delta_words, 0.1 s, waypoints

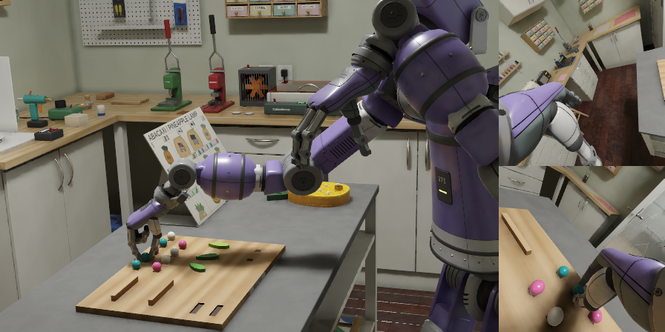R -285 674 1714, -1 100 0, -100 -1 -8, 6, tips 15 32 124, 15 62 126, 7 44 69, -10 40 60. L 117 288 1125, 0 100 0, 93 0 37, 96, tips 15 12 123, 21 -106 124, 4 -106 125, -13 -107 122. Base. Camera 1569, -1 26 97, 100 4 0

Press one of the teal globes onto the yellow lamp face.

R up 15 close 6t501514496i502486496m500500496r500501497 L right 0 B500500500
